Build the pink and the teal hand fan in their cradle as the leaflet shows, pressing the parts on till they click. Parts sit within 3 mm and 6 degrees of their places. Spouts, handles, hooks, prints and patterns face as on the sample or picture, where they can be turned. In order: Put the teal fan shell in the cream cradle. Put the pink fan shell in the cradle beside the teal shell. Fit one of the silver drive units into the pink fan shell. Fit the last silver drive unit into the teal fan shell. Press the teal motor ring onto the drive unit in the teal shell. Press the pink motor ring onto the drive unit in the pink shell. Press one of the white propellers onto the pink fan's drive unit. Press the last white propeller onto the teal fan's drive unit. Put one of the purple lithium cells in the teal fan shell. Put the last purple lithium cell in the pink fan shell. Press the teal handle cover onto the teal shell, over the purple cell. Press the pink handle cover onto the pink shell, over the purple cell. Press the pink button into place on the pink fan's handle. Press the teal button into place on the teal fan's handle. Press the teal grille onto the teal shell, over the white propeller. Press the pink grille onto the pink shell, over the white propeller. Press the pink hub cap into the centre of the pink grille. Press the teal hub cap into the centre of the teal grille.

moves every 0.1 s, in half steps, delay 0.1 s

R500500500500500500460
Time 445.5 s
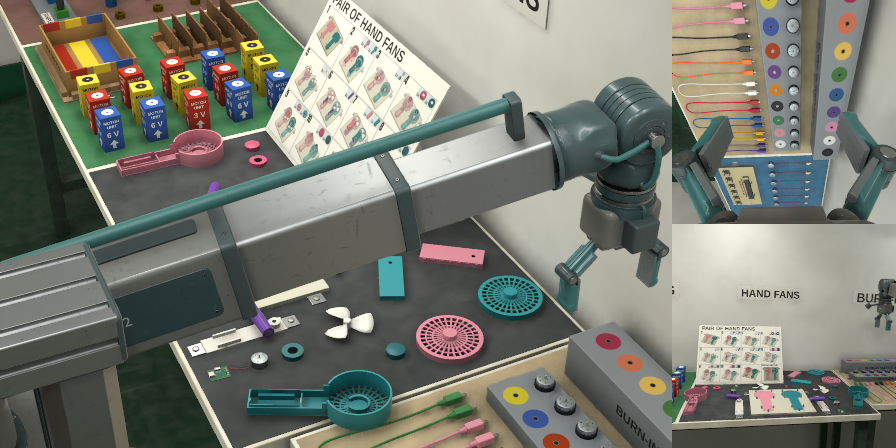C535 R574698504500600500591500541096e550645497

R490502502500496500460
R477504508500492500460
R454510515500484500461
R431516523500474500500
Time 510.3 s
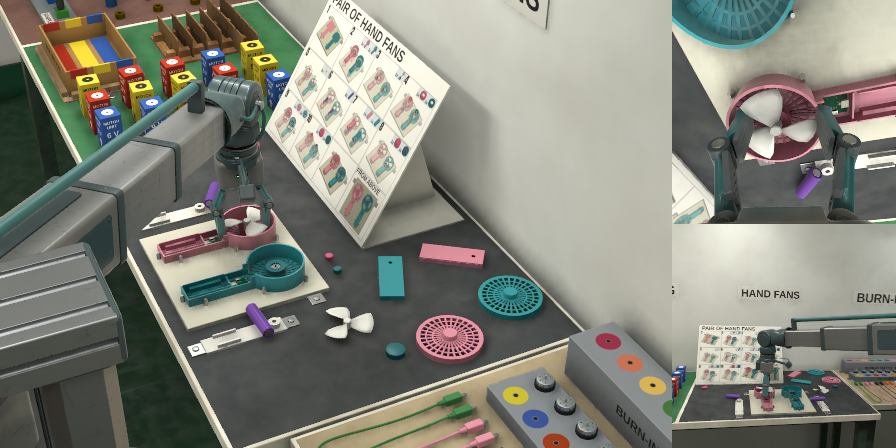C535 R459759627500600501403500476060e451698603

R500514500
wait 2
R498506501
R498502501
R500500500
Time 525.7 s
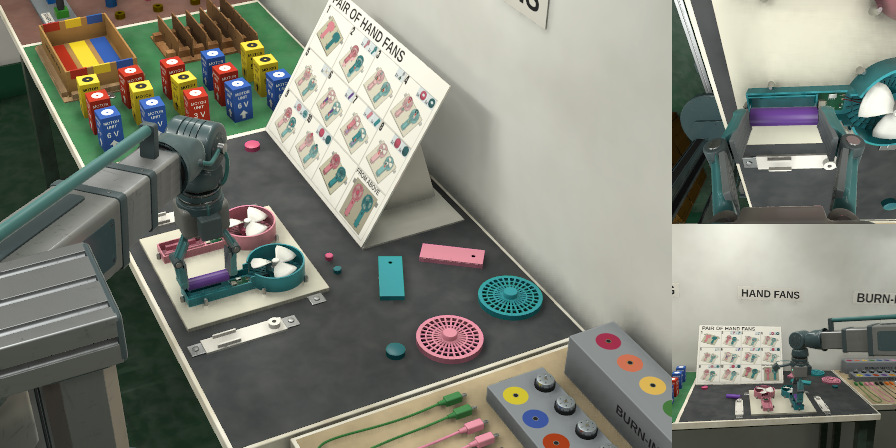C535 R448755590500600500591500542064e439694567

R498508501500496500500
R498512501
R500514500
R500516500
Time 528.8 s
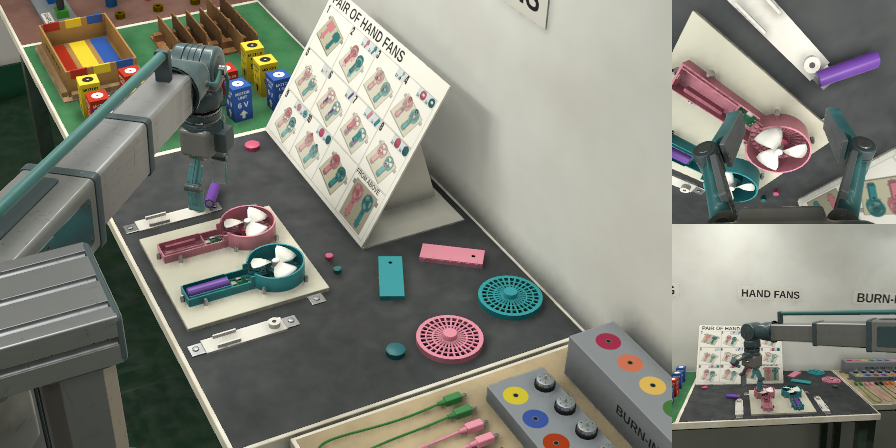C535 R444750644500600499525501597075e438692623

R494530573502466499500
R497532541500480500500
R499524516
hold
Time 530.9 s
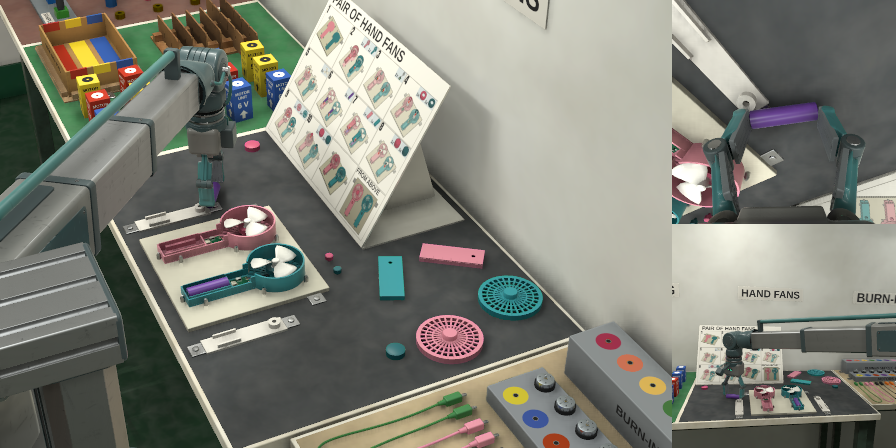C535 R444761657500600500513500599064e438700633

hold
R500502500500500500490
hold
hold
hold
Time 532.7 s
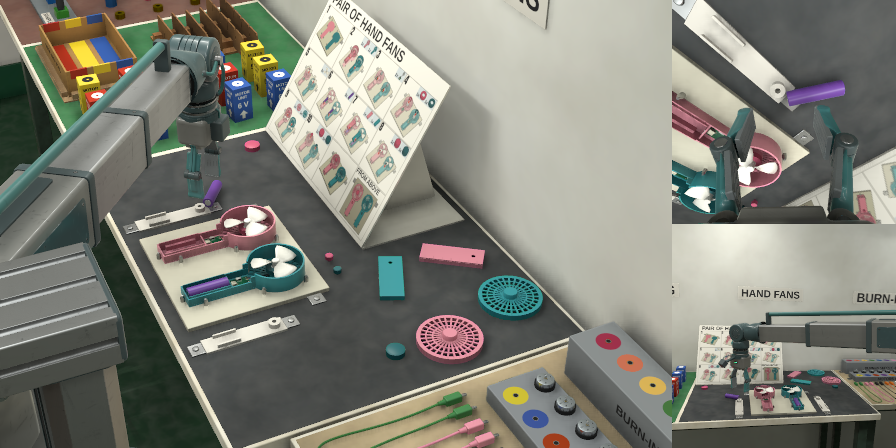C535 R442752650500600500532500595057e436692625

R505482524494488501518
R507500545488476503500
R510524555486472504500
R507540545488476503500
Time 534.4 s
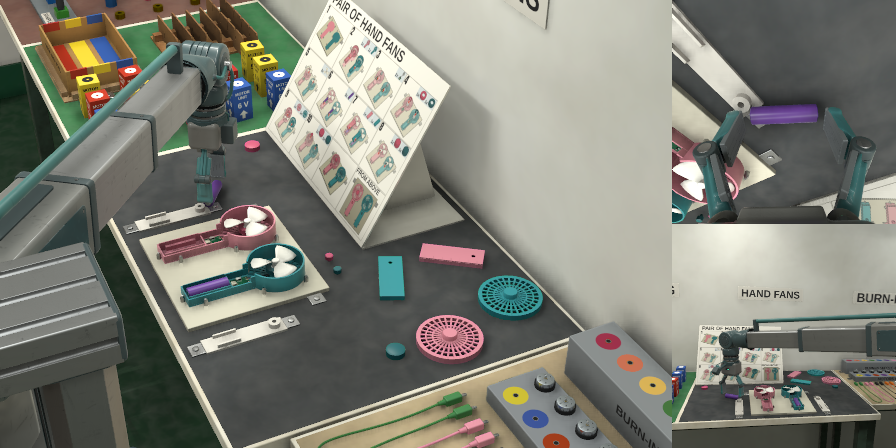C535 R443761659499600495517505598075e438701638

hold
R500502500500500500481
hold
hold
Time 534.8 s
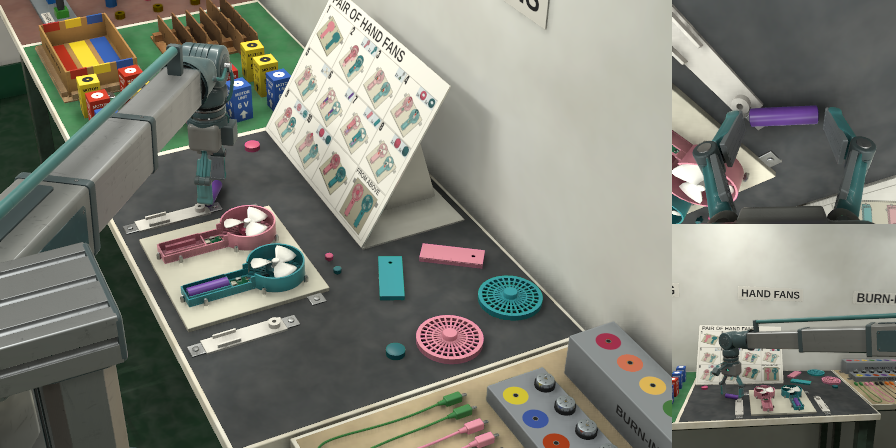C535 R443761659499600495517505598075e438701638

hold
hold
hold
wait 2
R499484498
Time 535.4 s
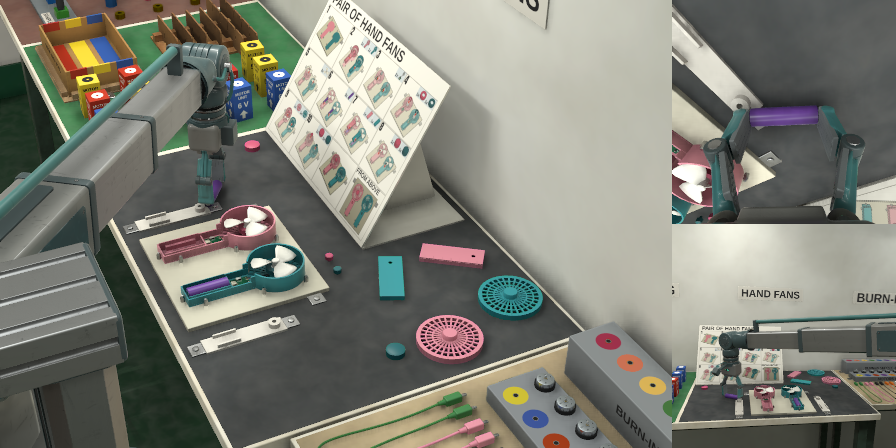C535 R443761659499600495517505598064e438701638

R499468494500504500500
R494450472502518499500
R489444441502538499500
R481456405504562498500
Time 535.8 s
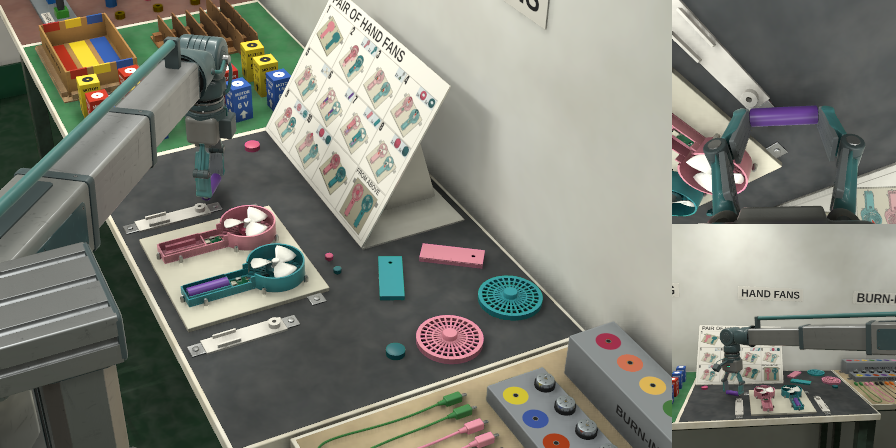C535 R443755655499600496526505596064e438695633

R476474381504580498500
R471492366504590498500
R472498363504592498500
R475502373503586497500
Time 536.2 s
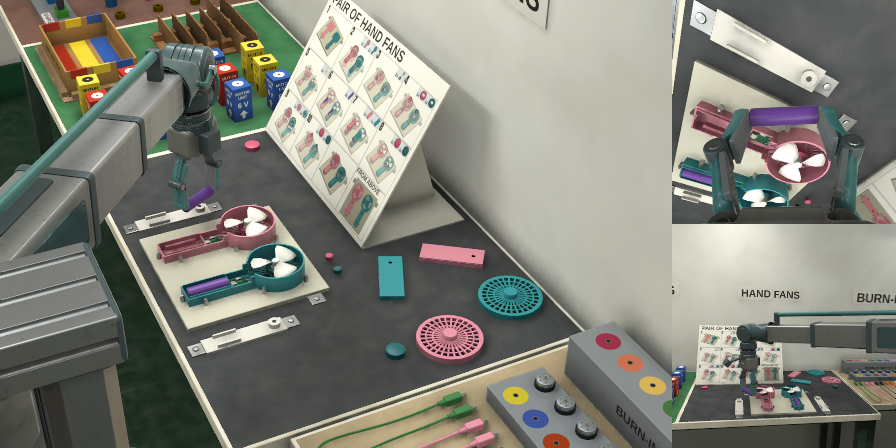C535 R438751634499600499568502573064e433692610

R479508391503576497500
R485516423501554497500
R490524454500534500500
R497520479
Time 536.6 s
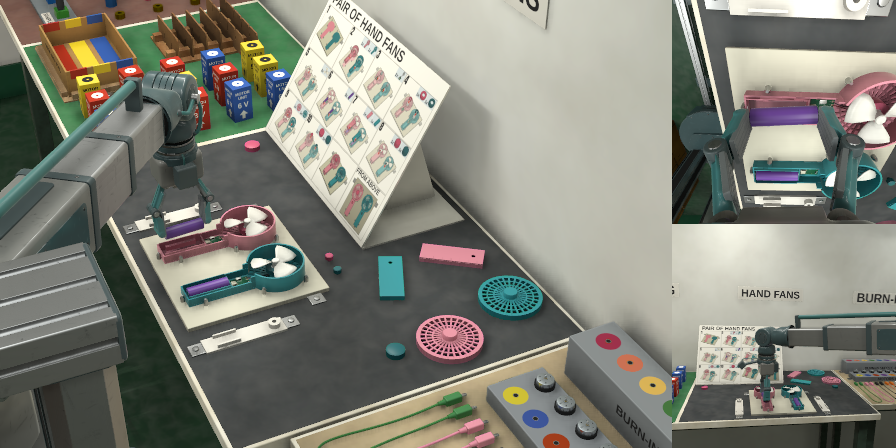C535 R435754619500600500590500544064e430694594

R498512492
hold
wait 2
R500504500
R499508498
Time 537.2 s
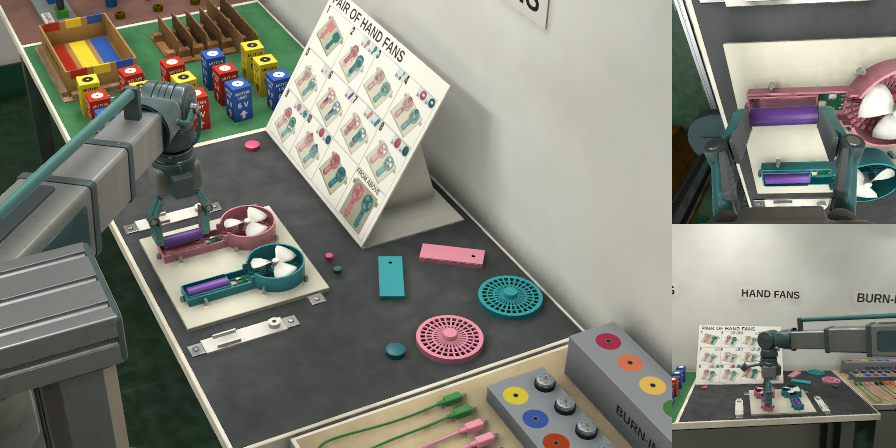C535 R435755618500600500591500542064e430695593

R499512498
R499514498
R500514500
R500514500
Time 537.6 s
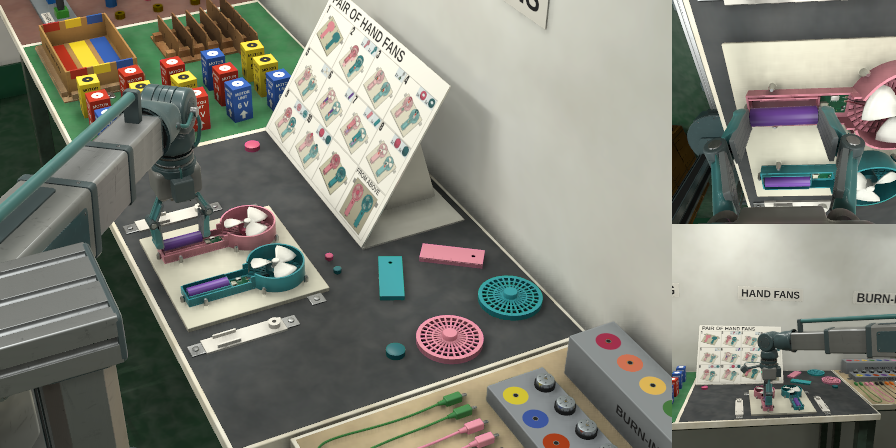C535 R435757617500600500591500542064e429697593

R501512502
R500510500
hold
hold
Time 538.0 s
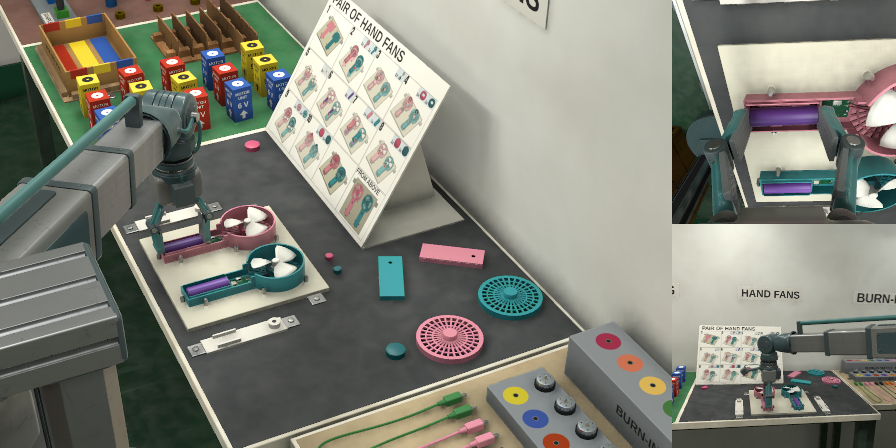C535 R435759618500600500591500542064e429698593

hold
R500500500500500500500
R500500500500500500510
R500500500500500500507
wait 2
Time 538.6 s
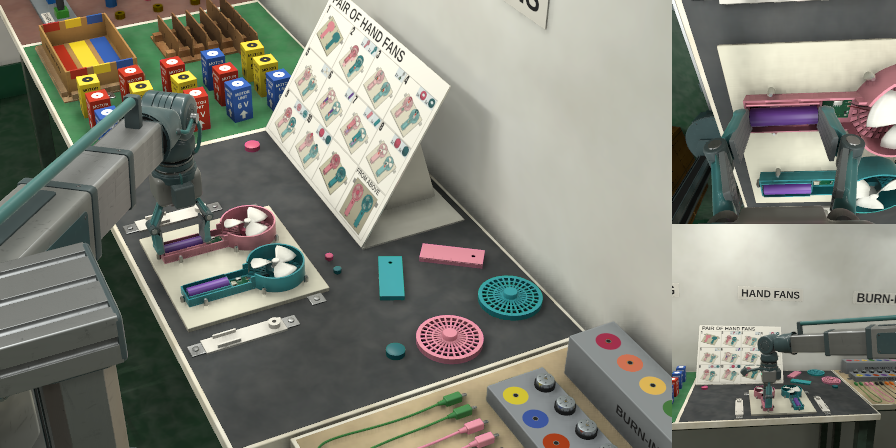C535 R435759617500600500591500542068e429698593

hold
hold
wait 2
R502482499
R506466499
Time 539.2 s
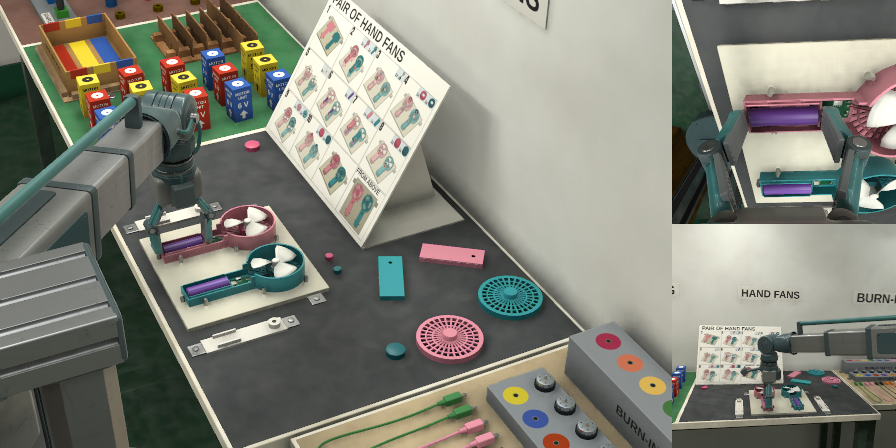C535 R435759618500600500591500542071e429698593

R534452493500506500500
R567450487500510500476
R606462478500516500500
R632480472500520500500
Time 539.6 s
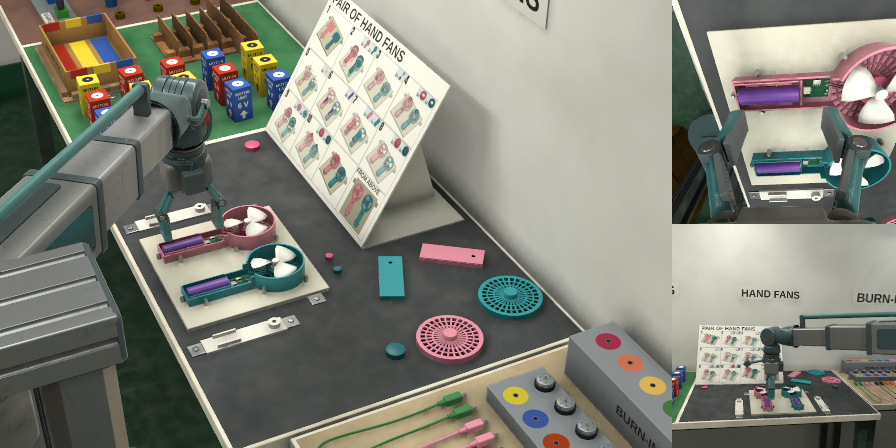C535 R444751616500600500593500538071e437691592

R646494468500524500500
R652500468499524498500
R654500467499524498500
R654500467499524498500
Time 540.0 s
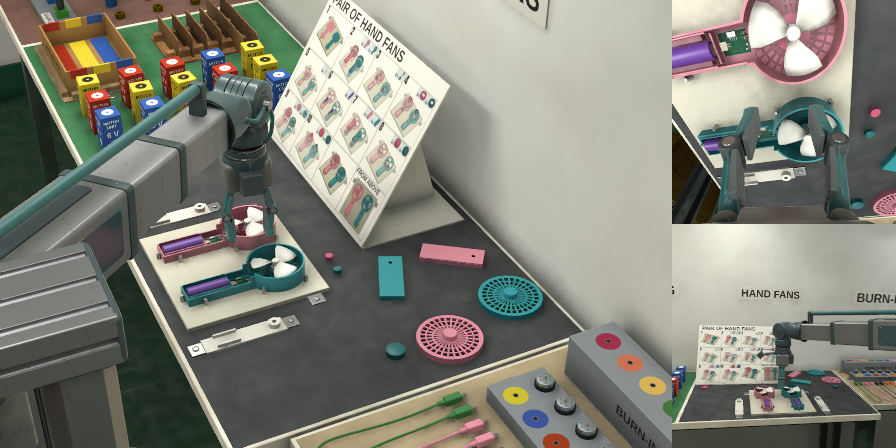C535 R470750610500600500597500524047e459691588

R654500467500524500500
R654500467500524500500
R654500467499524498500
R651504468499522498500
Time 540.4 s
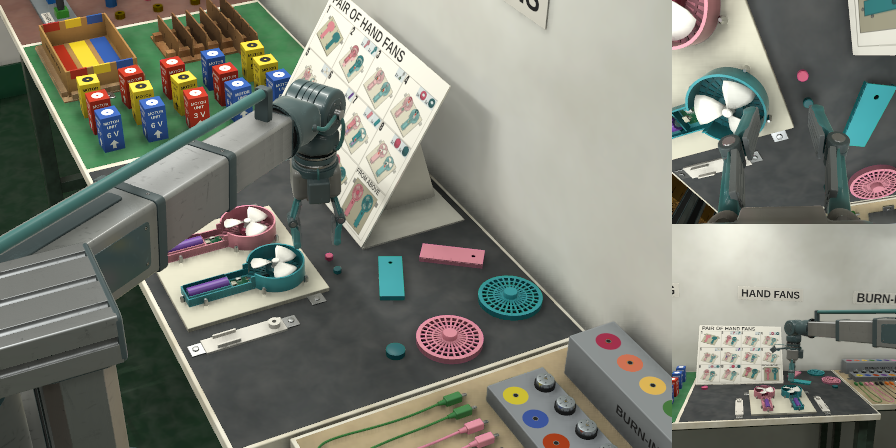C535 R496750605499600500599500510047e482691584

R634518471499520498500
R612534475500516500500
R576544483500512500500
R542544492
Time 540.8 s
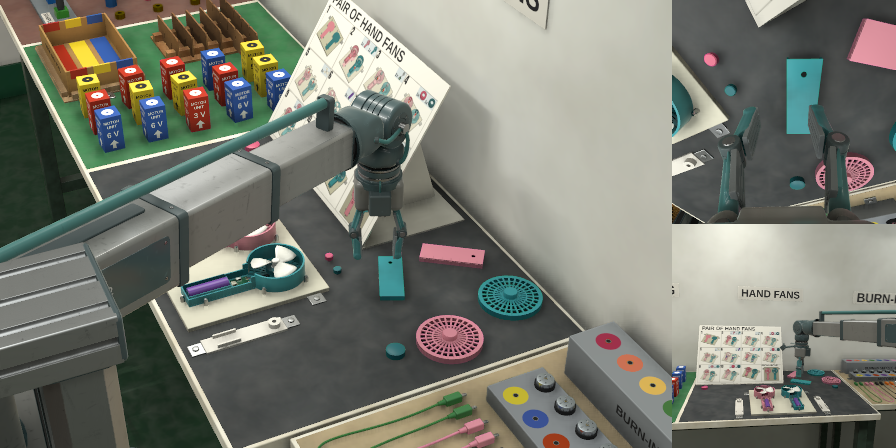C535 R516755600499600500600501500047e501695581

R516530497
hold
hold
hold
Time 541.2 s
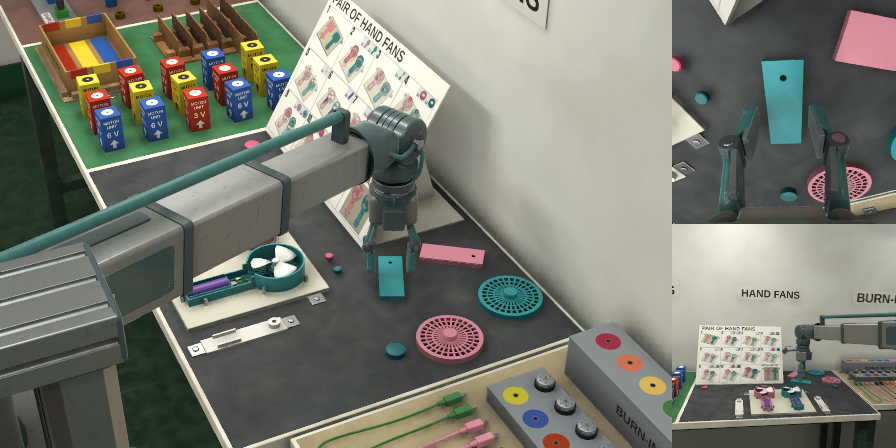C535 R518758600500600500600500499047e502698581

hold
R500508500
R500514500
R502522499
R502522499
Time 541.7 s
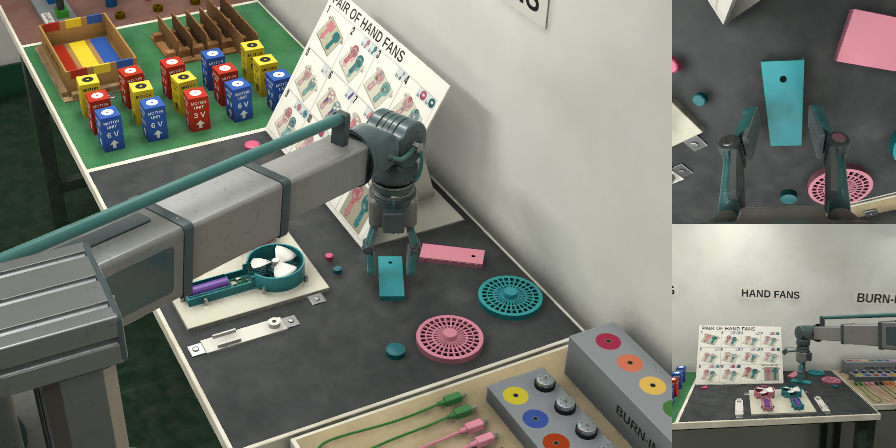C535 R518760600500600500600500499047e502700581

R500520500
R500514500
R500510500
hold
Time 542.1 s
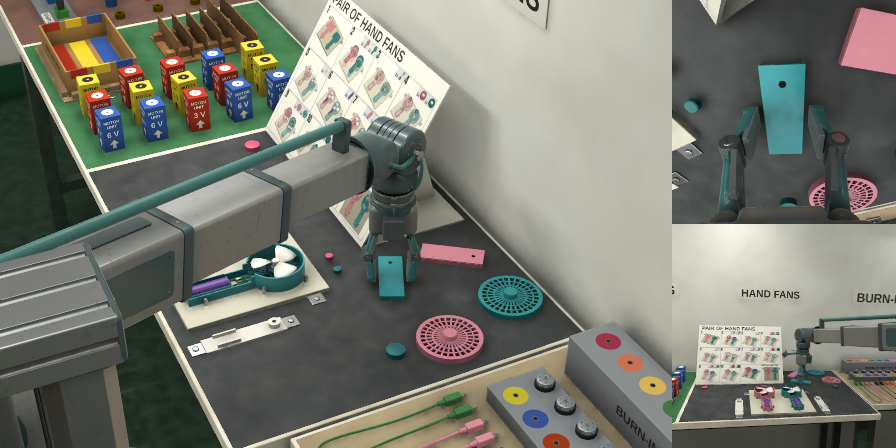C535 R518763600500600500600500499048e502702581

hold
R500500500500500500478
hold
hold
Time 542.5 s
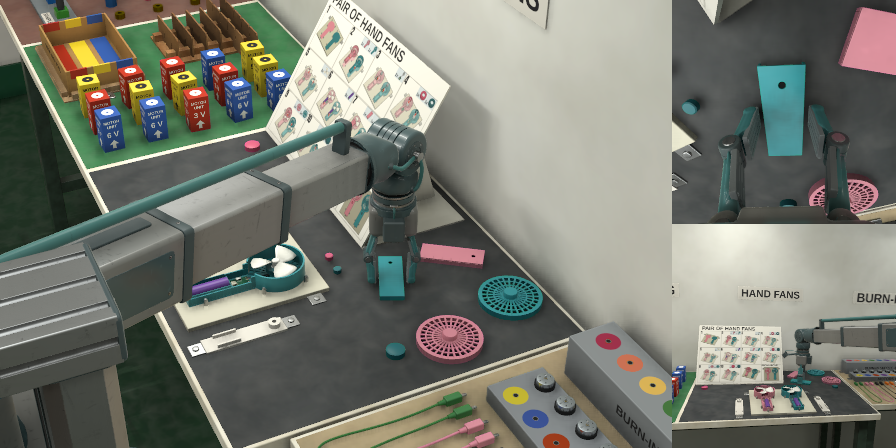C535 R518763600500600500600500499040e503702581

hold
hold
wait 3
R498486501
R493468499500504500500
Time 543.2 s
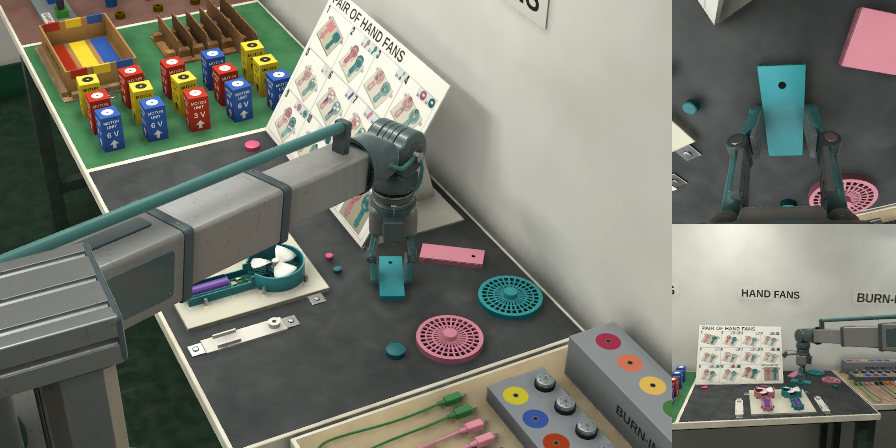C535 R518763600500600500600500499037e502702581

R474446496500512500500
R449434490499524498500
R412440485500542500500
R383458479500556500500
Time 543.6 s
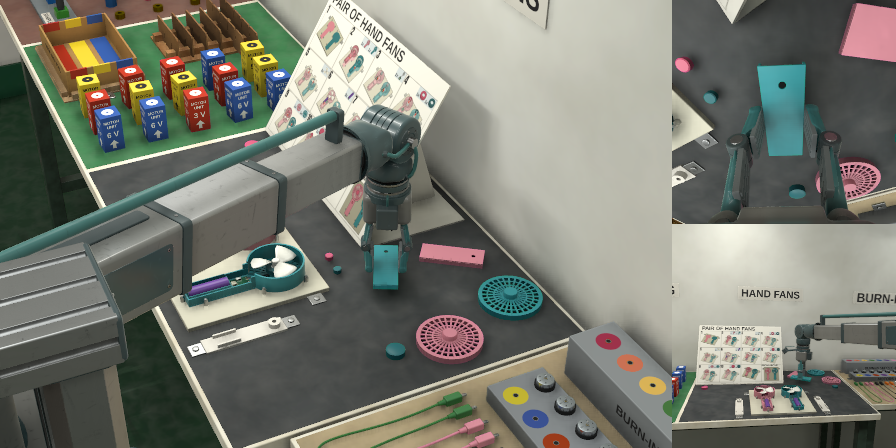C535 R513754599500600500600500490037e495693579

R364478477500566500500
R355490476500570500500
R352498475500572500500
R352500475501572502500
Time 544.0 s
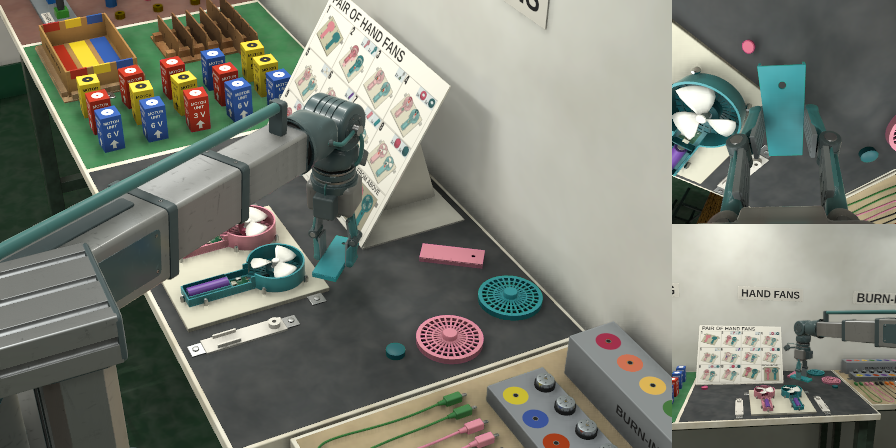C535 R490750595501600500589499454037e473691574

R354500474501572502500
R357500475501572502500
R369504479499566503500
R388508481499556503500
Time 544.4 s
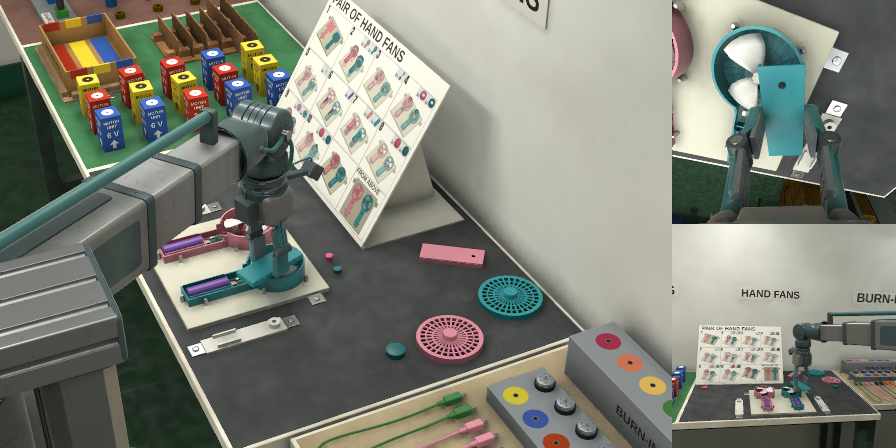C535 R465750591501600500562500422037e452691568

R422518488501540502500
R452524491500524500500
R477520497500512500500
R491512500
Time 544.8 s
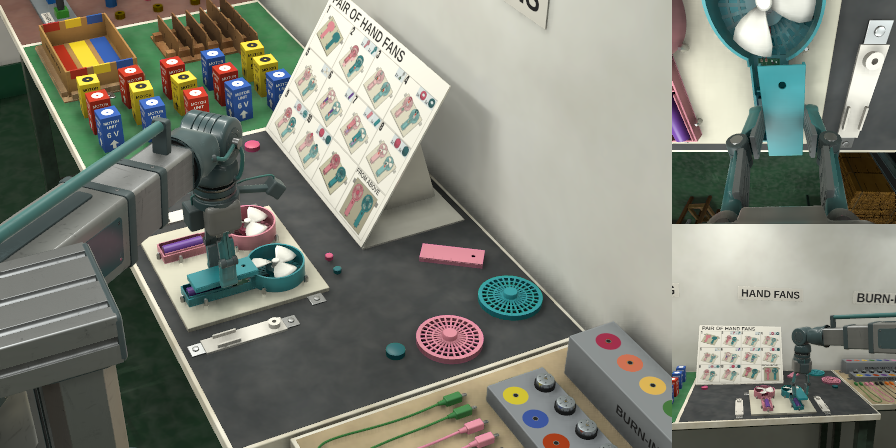C535 R452753589500600500543500410037e443693566

hold
hold
hold
R496500506
R492500512
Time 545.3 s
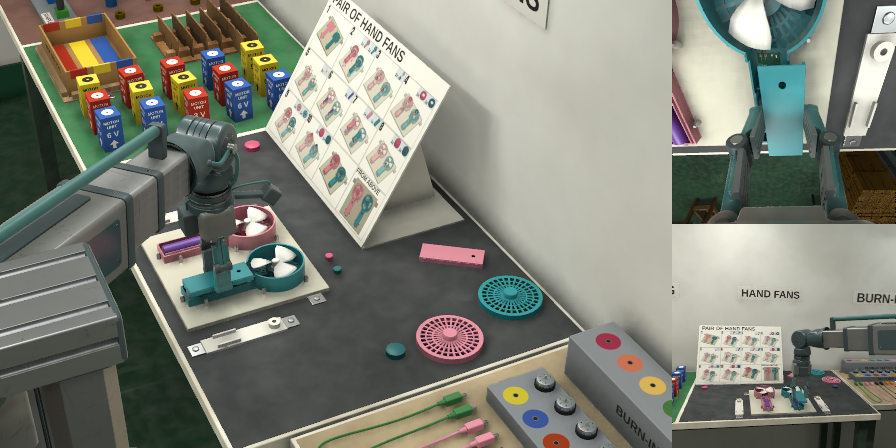C535 R452754589500600500542500409037e442694566

R491502515
R493502514
R495506509
R498508505
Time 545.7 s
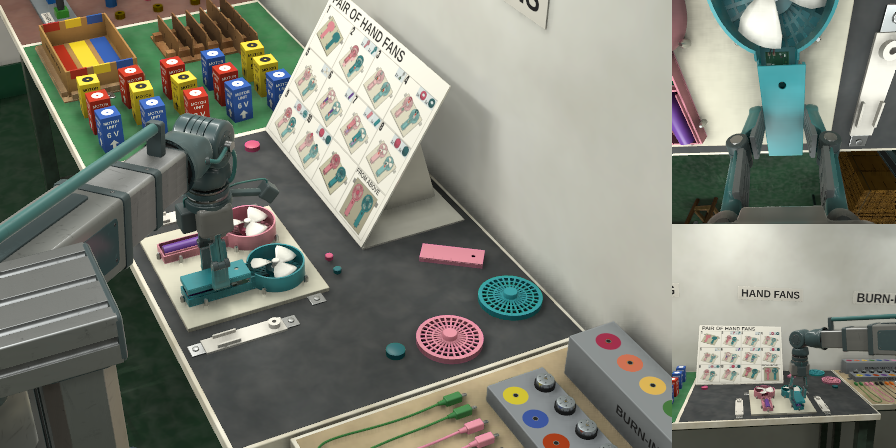C535 R451755591500600500542500409037e441694568

R499514503
R500516500
R500518500
R500518500
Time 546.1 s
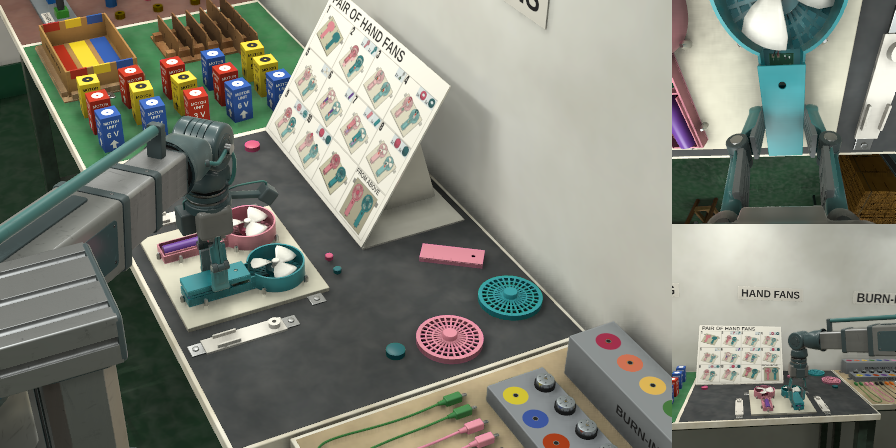C535 R450757592500600500542500409037e441696569

R500522500502502499500
R500524500
R500522500
hold
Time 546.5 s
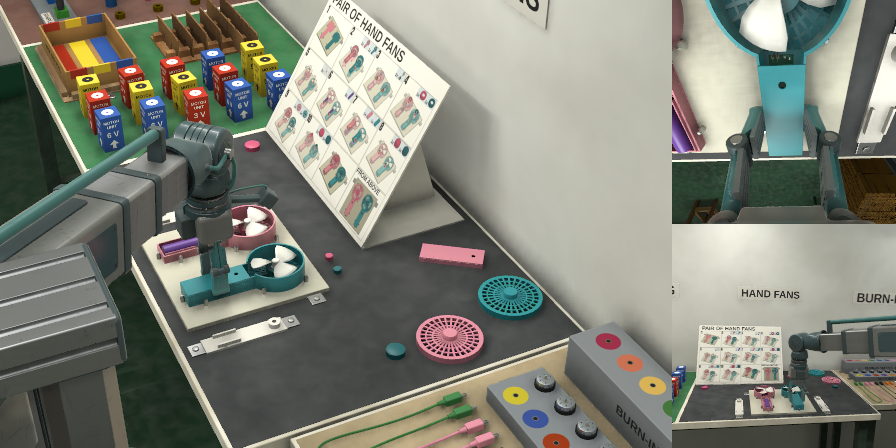C535 R450758591500600501542500409037e441697569

hold
R500510500
R500502500
R500500500
R500500500500500500510
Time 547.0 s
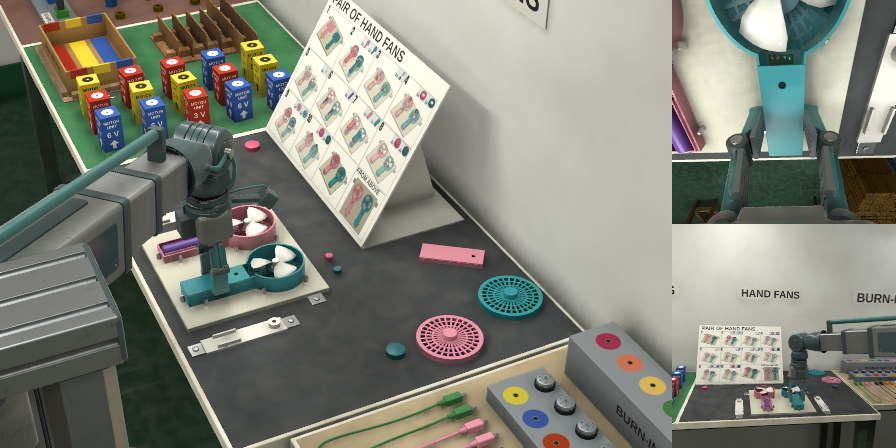C535 R450758591500600500542500409037e441697568

R500500500500500500508
hold
hold
hold
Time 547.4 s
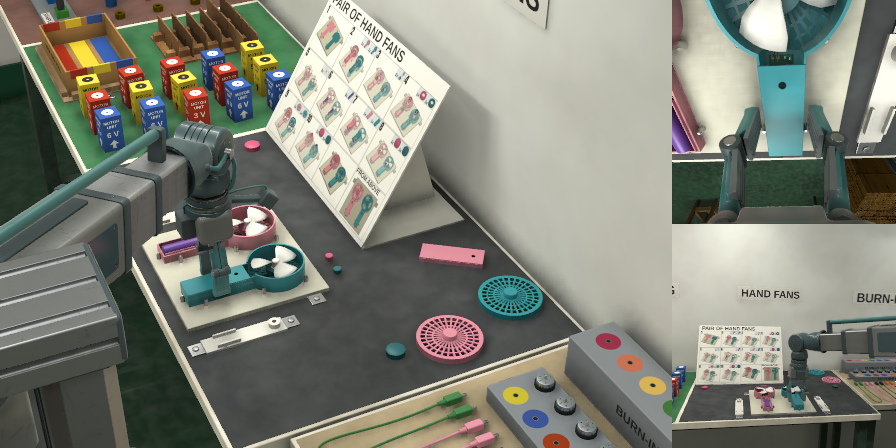C535 R450758591500600500542500409045e441697568

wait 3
R503482501
R510466502500502500500
R539458508500508500500
R573462515500514500503
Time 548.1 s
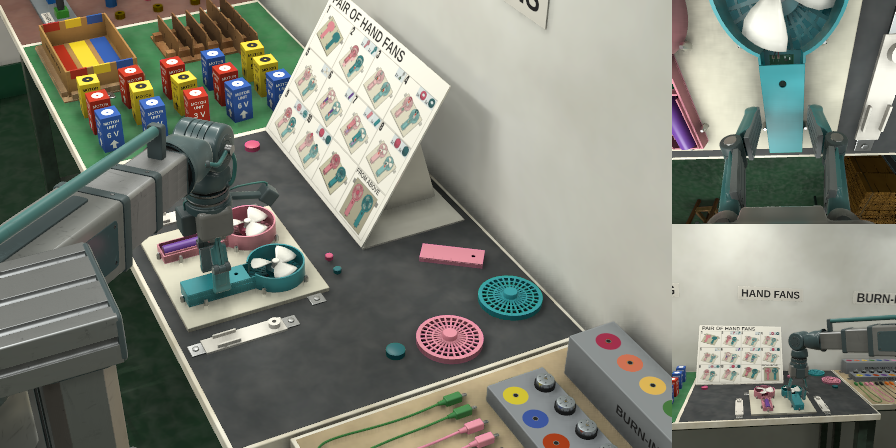C535 R451754592500600500541500409045e443693569

R611476526500522500500
R635488531500526500500
R647498534500528500500
R652500534500528500500
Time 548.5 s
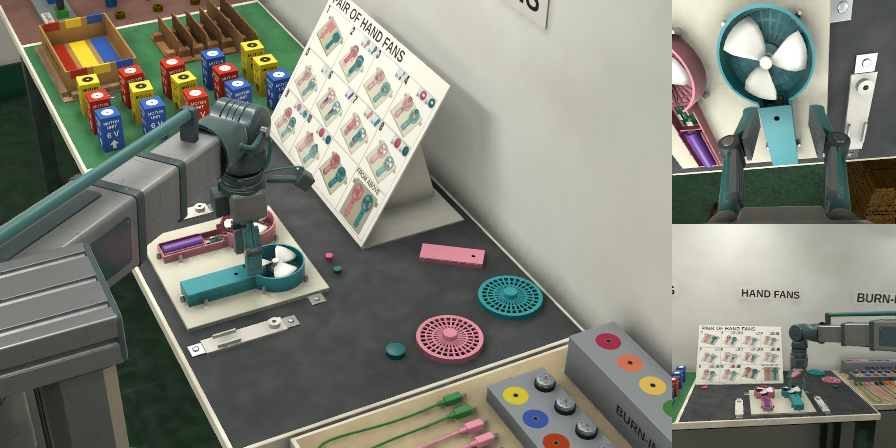C535 R470750596500600501530500404048e461691574

R654500533500528500500
R654500533499530498500
R654500533499530498500
R654500533499530498500
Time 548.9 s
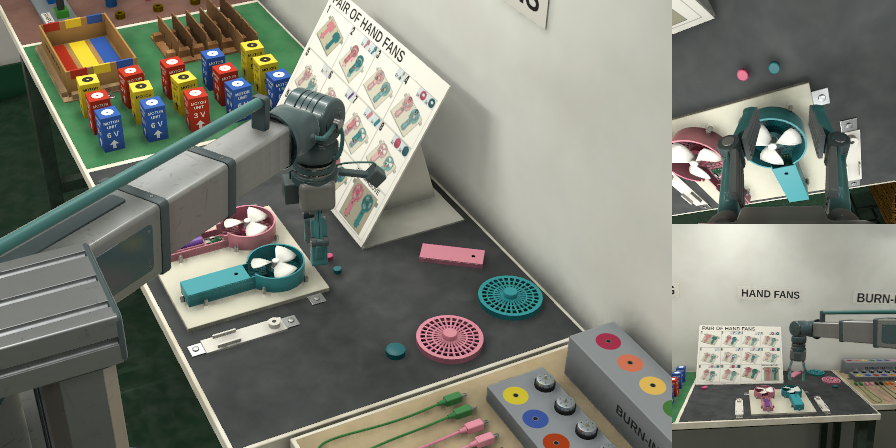C535 R495750602500600500513500401048e485691582

R654500533500528500500
R654500533500528500500
R652502534500528500500
R649504533500528500500
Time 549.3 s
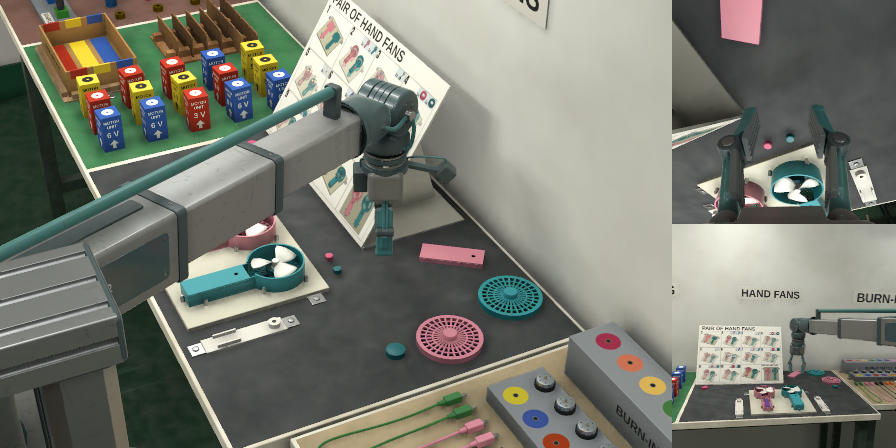C535 R522750607500600500496500400048e509691589

R634518529499526498500
R612532523499522498500
R576542516499514498500
R542542509500508500500
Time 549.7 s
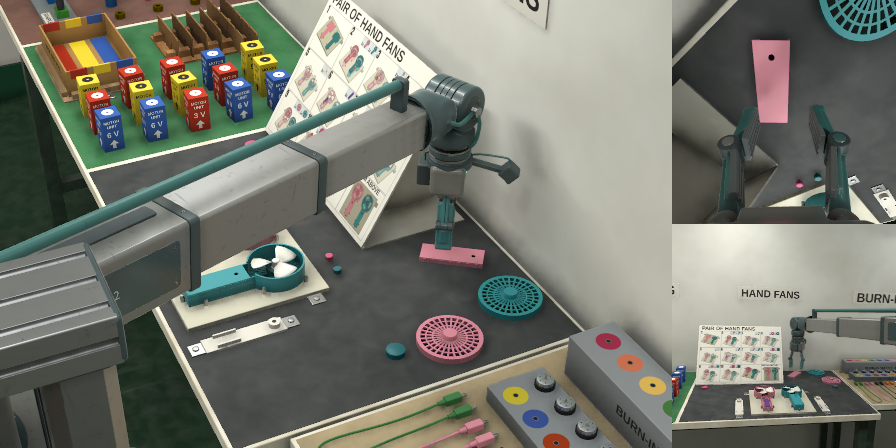C535 R544754612500600500481500402048e528695594

R518530505
hold
hold
hold
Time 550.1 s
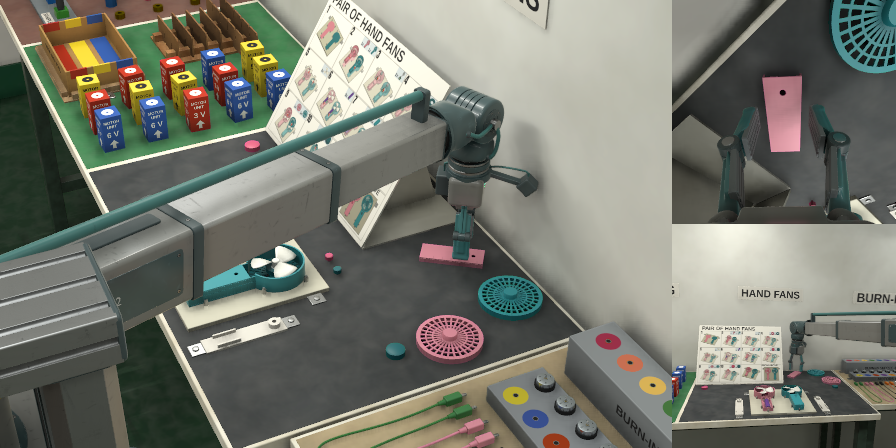C535 R547758613499600500479499402048e530698595

hold
R498508501
R498514501
R500520500
R500522500
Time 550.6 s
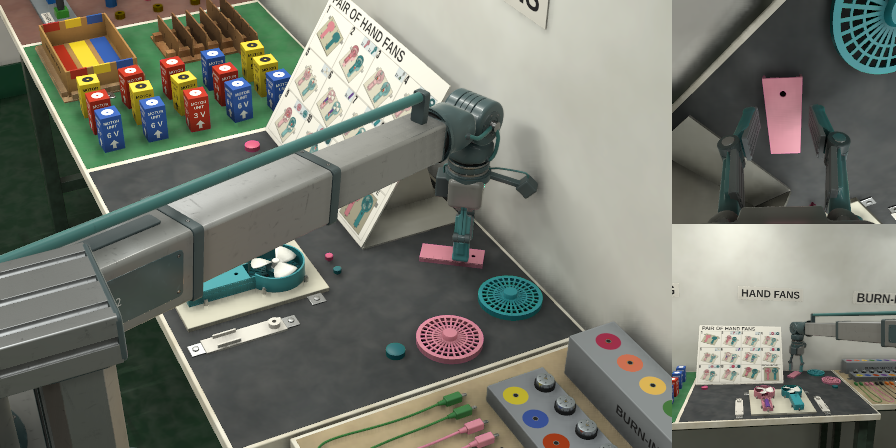C535 R547760613500600500479500402048e530700595

R500520500
R500516500
hold
R500504500
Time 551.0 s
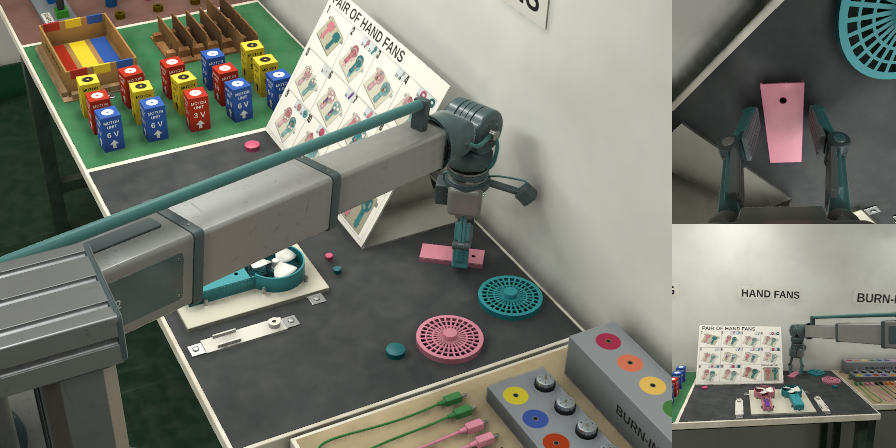C535 R547763613500600500479500402048e530703595

R500502500
R500502500500500500477
hold
R500500500
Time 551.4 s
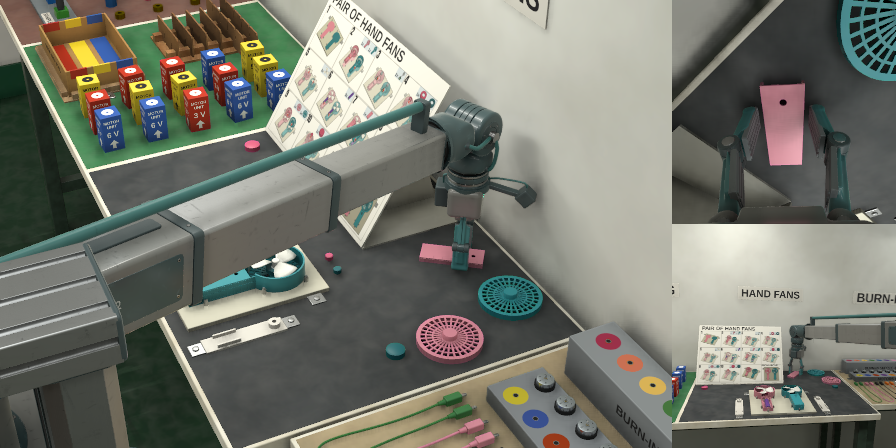C535 R547763613500600500479500402046e530703595

hold
hold
hold
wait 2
R498482501
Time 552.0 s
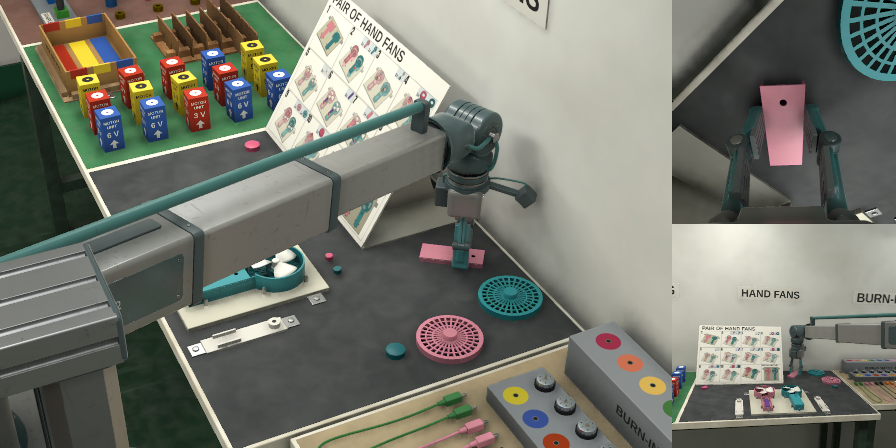C535 R547763613500600500479500402037e530703595

R491462500500498500500
R464440499502494499500
R432432496500488500500
R391444497500482500500
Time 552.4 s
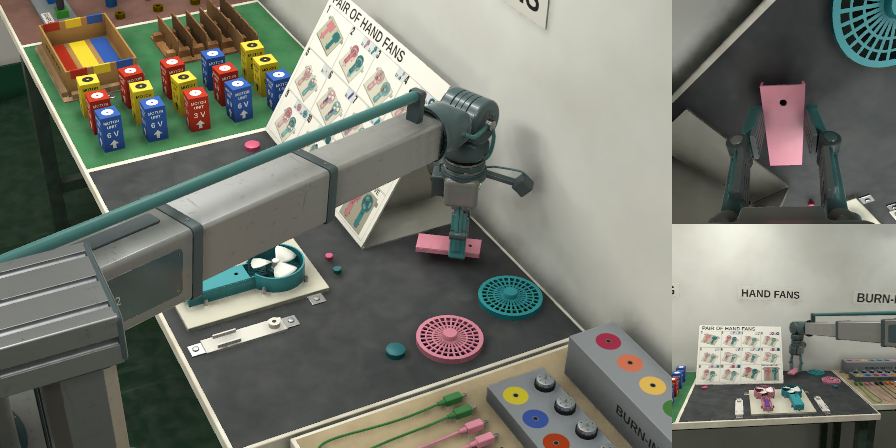C535 R542755613500600500482500402037e526696594

R362464497500476500500
R344486497500472500500
R338496497500472500500
R337500500500472500500
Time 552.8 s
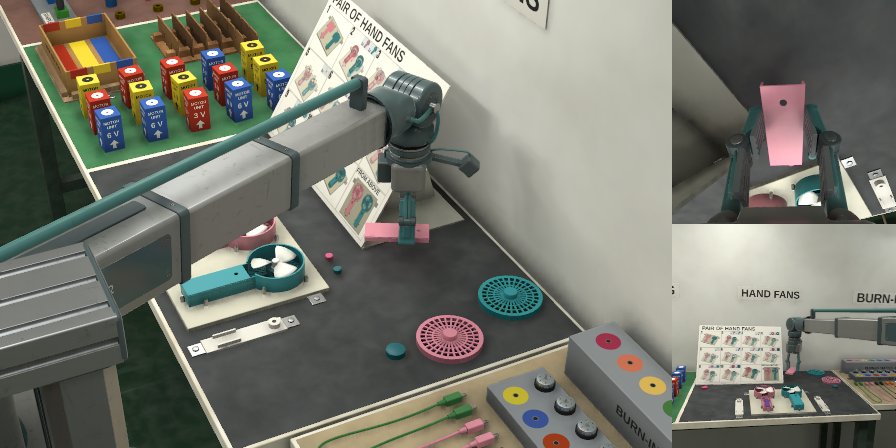C535 R518751612500600500497500400037e502692593

R338500502500472500500
R338500506500470500500
R338500506501470502500
R337500509499470503500
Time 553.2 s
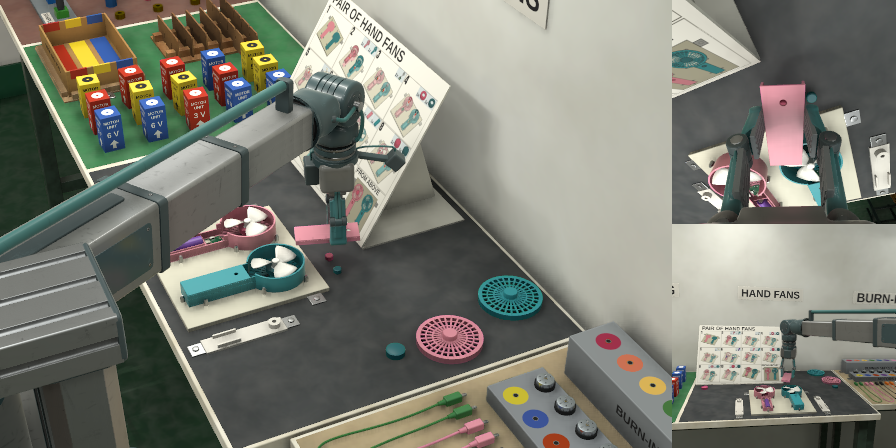C535 R490751613501600500514500401037e477691592

R338500511499472503500
R337500513500472500500
R339500514500472500500
R351502516501474502500
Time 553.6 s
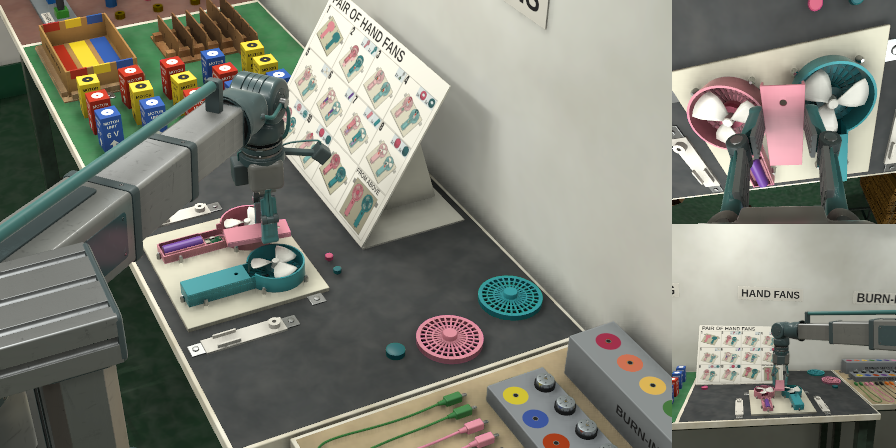C535 R462751615501600500531500405037e453691592

R371506515501476502500
R407516512501484502500
R440524508500490500500
R471520504
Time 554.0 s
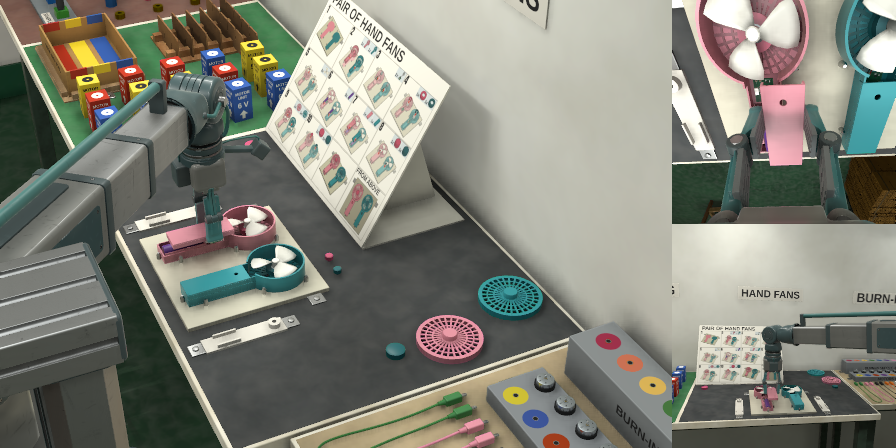C535 R444753617501600500541500409037e437693593

hold
hold
hold
R496502506
R493502514499498503500
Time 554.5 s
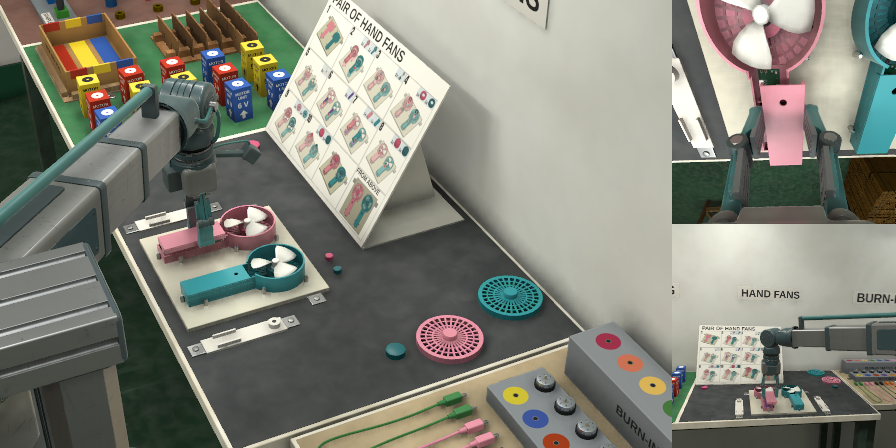C535 R443754618501600500542500409037e436694594

R490502518
R491502515
R495506509
R497508503
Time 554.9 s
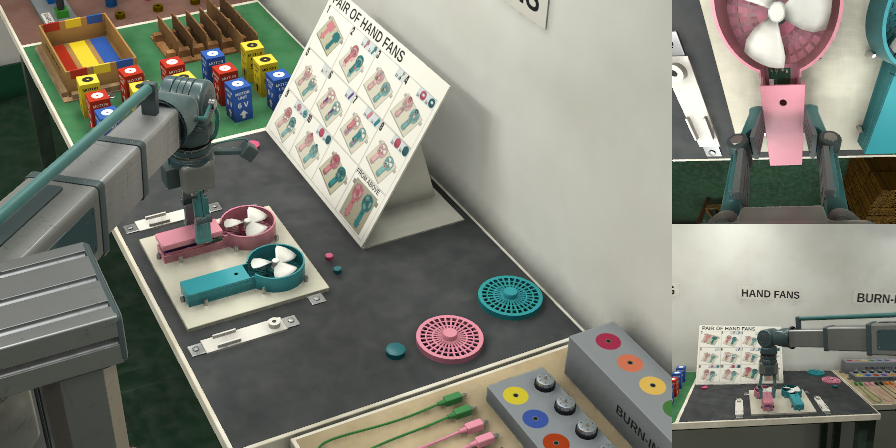C535 R441755620499600500542500409037e435695597

R501514502
R500516500
R500518500
R500518500
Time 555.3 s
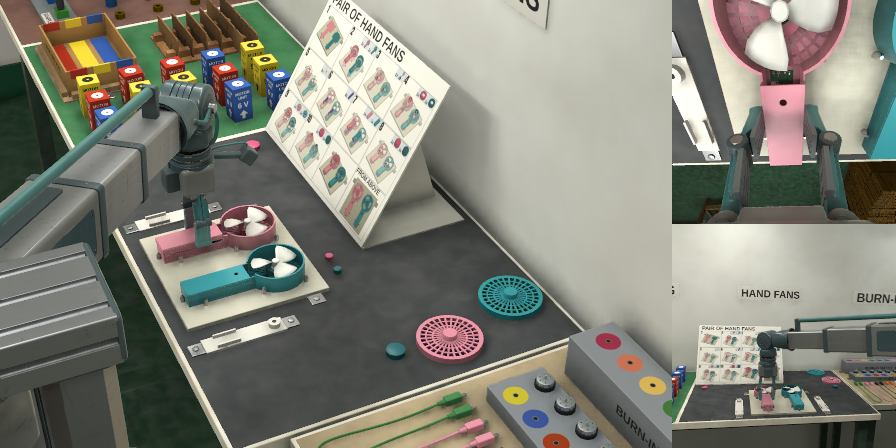C535 R441757620499600500542500409037e435697597

R500520500
R500524500
hold
R497522499
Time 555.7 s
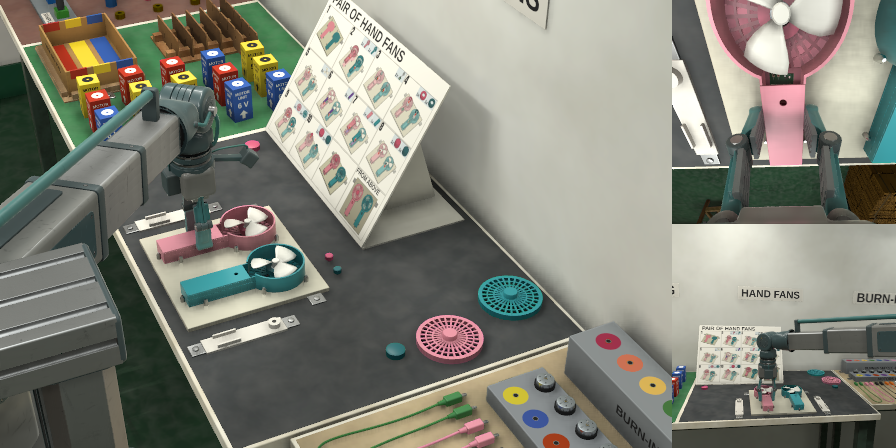C535 R441758620500600500542500409037e435698597

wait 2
R497510499
R497502499
R497500499
R497500499501500502510
R497500499500500500508
